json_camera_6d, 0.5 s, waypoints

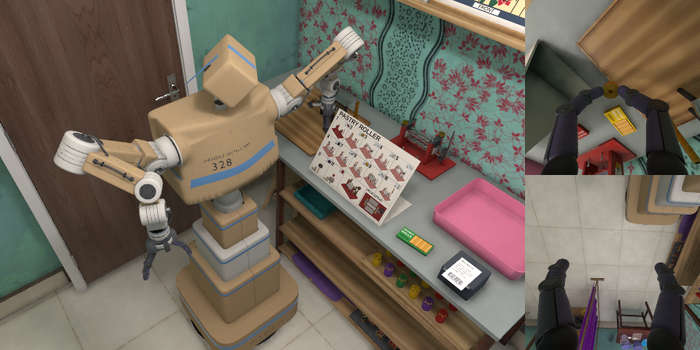R -288 269 1337, 1 72 69, 80 -43 43, 126, tips 0 -74 146, 0 74 147. L 286 -215 1996, 2 72 69, 1 -69 72, 19, tips 0 16 146, 0 -21 146. Base. Camera 1345, -2 -72 -69
{"right": {"position": [-0.288, 0.269, 1.337], "rotation": [-0.602, -0.548, 0.580, 0.798, -0.426, 0.426], "gripper": 0.126, "thumb": [0.000, -0.074, 0.146], "index": [0.000, 0.074, 0.147]}, "left": {"position": [0.286, -0.215, 1.996], "rotation": [-1.000, 0.007, 0.024, 0.012, -0.694, 0.720], "gripper": 0.019, "thumb": [0.000, 0.016, 0.146], "index": [0.000, -0.021, 0.146]}, "base": [0.000, 0.000, 0.000]}

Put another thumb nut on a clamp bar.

{"right": {"position": [-0.287, 0.268, 1.337], "rotation": [-0.602, -0.547, 0.581, 0.798, -0.427, 0.425], "gripper": 0.126, "thumb": [0.000, -0.074, 0.146], "index": [0.000, 0.074, 0.147]}, "left": {"position": [0.394, -0.298, 1.992], "rotation": [-0.615, 0.558, -0.557, -0.788, -0.412, 0.457], "gripper": 0.005, "thumb": [0.000, 0.004, 0.141], "index": [0.000, -0.001, 0.139]}, "base": [0.000, 0.000, 0.000]}
